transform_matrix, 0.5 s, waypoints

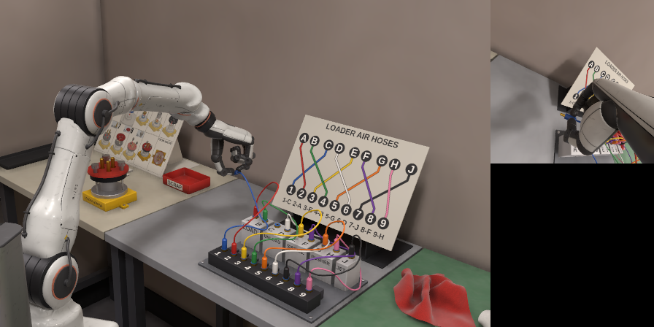R 718 -252 185, -1 -15 -99, 64 -76 11, 0, tips 25 53 154, 26 79 156, 9 64 89, -14 61 79, -31 59 72. Base. Camera -938 -658 890, 91 21 -36, 23 -97 2
matrix: 0.770 0.637 -0.011 0.718 0.629 -0.763 -0.148 -0.252 -0.103 0.107 -0.989 0.185; gripper: 0.000; thumb: 0.025 0.053 0.154; index: 0.026 0.079 0.156; middle: 0.009 0.064 0.089; ring: -0.014 0.061 0.079; little: -0.031 0.059 0.072
base: 0.000 0.000 0.000

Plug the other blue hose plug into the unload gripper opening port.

matrix: 0.503 0.799 -0.329 0.626 0.576 -0.594 -0.561 -0.346 -0.644 0.093 -0.759 0.284; thumb: 0.029 0.076 0.140; index: 0.031 0.057 0.141; ring: -0.015 0.061 0.079; little: -0.030 0.059 0.072
